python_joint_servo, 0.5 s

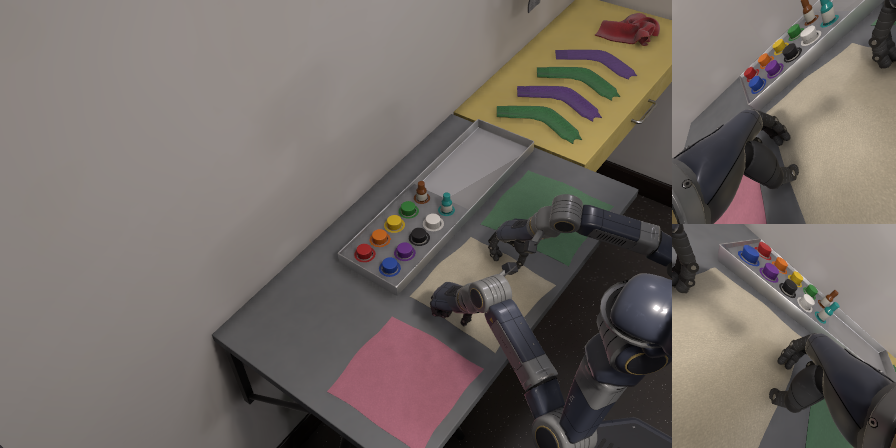R joints 42 15 -65 102 0 -73 27, 480 -107 815, 1 5 -100, 100 3 1, 39, tips 15 20 125, 24 73 125, 6 74 125, -10 40 66, -21 39 59. L joints 41 18 -64 100 7 -71 20, 491 109 815, 0 -5 -100, -99 13 0, 39, tips 15 -20 124, 24 -73 125, 6 -74 125, -10 -40 66, -22 -39 59. Torso joints 582. Base. Camera -64 961 2207, 51 -47 -72, -76 -65 -11
right.servo_j([0.726, 0.257, -1.138, 1.784, 0.007, -1.272, 0.464])
right.gripper.move(0.039)
right.move_thumb(0.015, 0.020, 0.125)
right.move_index(0.024, 0.073, 0.125)
right.move_middle(0.006, 0.074, 0.125)
right.move_ring(-0.010, 0.040, 0.066)
right.move_little(-0.021, 0.039, 0.059)
left.servo_j([0.719, 0.314, -1.111, 1.743, 0.126, -1.243, 0.348])
left.gripper.move(0.039)
left.move_thumb(0.015, -0.020, 0.124)
left.move_index(0.024, -0.073, 0.125)
left.move_middle(0.006, -0.074, 0.125)
left.move_ring(-0.010, -0.040, 0.066)
left.move_little(-0.022, -0.039, 0.059)
torso.move(0.582)
base.move(0.000, 0.000, 0.000)

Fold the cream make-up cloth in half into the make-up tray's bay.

right.servo_j([0.729, 0.251, -1.139, 1.782, 0.005, -1.271, 0.461])
right.gripper.move(0.011)
right.move_thumb(0.016, 0.038, 0.121)
right.move_index(0.023, 0.065, 0.124)
right.move_middle(0.006, 0.064, 0.123)
right.move_ring(-0.010, 0.040, 0.061)
right.move_little(-0.020, 0.040, 0.055)
left.servo_j([0.723, 0.309, -1.113, 1.742, 0.124, -1.242, 0.345])
left.gripper.move(0.011)
left.move_thumb(0.016, -0.039, 0.121)
left.move_index(0.023, -0.065, 0.124)
left.move_middle(0.006, -0.064, 0.123)
left.move_ring(-0.010, -0.040, 0.061)
left.move_little(-0.021, -0.040, 0.056)
